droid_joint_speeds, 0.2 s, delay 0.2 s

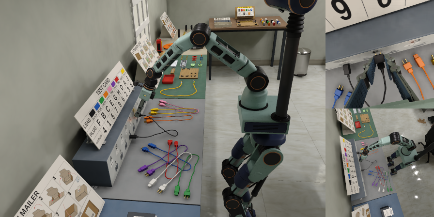R joints -3 45 -15 93 36 22 -36, 682 -65 124, 42 1 -91, 0 -100 -1, 26. Torso joints 387. Base. Camera 260 1380 968, 16 -86 -48, -99 -15 -7

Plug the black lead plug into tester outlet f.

[0.02, -0.07, 0.03, 0.11, 0.01, -0.06, -0.04, 1.00, 0.000, 0.000, 0.000, 0.00]
